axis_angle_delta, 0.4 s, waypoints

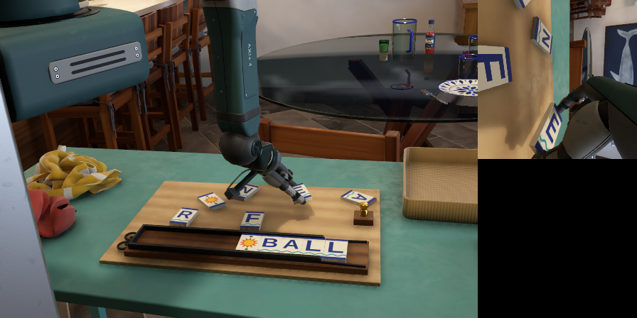R 599 41 64, 48 -44 -76, 68 73 1, 45, tips 14 6 125, 16 87 126, 7 44 68. Base. Camera -256 -573 590, 68 62 -39, 65 -76 -7

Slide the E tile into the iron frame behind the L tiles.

position: -4.0 -9.9 -0.1; rotation: -0.03 0.03 -1.00 10.6; gripper: 3.0; thumb: 0.1 0.5 0.0; index: 0.0 -0.5 0.0; middle: 0.0 0.0 0.0
base: 0.0 0.0 0.0
